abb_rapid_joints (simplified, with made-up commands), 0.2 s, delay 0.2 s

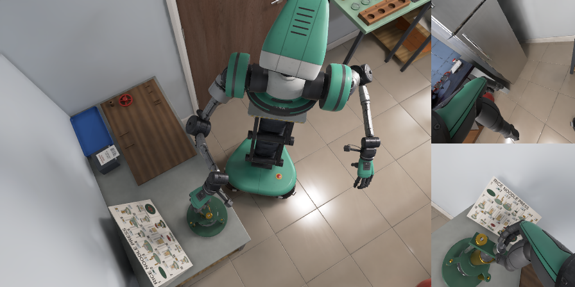R joints 40 31 -30 98 9 -105 66, 541 -275 291, 0 -1 -100, 69 -72 1, 21, tips 14 28 124, 24 64 125, 5 63 125, -10 42 56, -22 42 51. L joints -57 25 36 126 44 -46 0, 226 441 121, -1 -1 -100, -98 -18 1, 96, tips 15 12 123, 21 -101 126, 4 -106 126, -13 -107 122, -28 -104 102. Torso joints 438. Base. Camera 767 -99 1609, -37 -12 -92, -19 98 -5
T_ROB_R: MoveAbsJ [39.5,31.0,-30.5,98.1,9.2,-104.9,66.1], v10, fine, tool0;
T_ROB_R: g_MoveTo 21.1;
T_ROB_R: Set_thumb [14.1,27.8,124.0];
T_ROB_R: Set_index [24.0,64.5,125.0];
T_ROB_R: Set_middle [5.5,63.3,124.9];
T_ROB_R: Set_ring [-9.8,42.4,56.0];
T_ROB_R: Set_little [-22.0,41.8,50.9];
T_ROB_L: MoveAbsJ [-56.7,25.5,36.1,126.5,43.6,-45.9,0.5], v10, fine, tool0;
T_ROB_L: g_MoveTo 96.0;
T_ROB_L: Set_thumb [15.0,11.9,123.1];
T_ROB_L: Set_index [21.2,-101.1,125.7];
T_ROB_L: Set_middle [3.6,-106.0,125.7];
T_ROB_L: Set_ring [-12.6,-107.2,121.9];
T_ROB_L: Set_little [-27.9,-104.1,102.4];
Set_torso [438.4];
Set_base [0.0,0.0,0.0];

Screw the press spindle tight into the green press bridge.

T_ROB_R: MoveAbsJ [34.4,40.6,-25.2,102.9,29.0,-86.1,37.7], v200, fine, tool0;
T_ROB_R: g_MoveTo 27.3;
T_ROB_R: Set_thumb [14.2,25.2,124.0];
T_ROB_R: Set_index [24.0,68.3,125.2];
T_ROB_R: Set_middle [5.5,66.6,125.2];
T_ROB_R: Set_ring [-9.3,42.1,56.2];
T_ROB_R: Set_little [-21.7,41.8,50.8];
T_ROB_L: MoveAbsJ [-56.7,25.5,36.1,126.5,43.5,-46.0,0.5], v10, fine, tool0;
T_ROB_L: Set_thumb [15.0,12.0,123.5];
T_ROB_L: Set_index [21.3,-104.9,124.7];
T_ROB_L: Set_middle [3.7,-106.2,125.7];
T_ROB_L: Set_little [-27.8,-104.4,102.5];
Set_base [0.1,0.1,0.0];
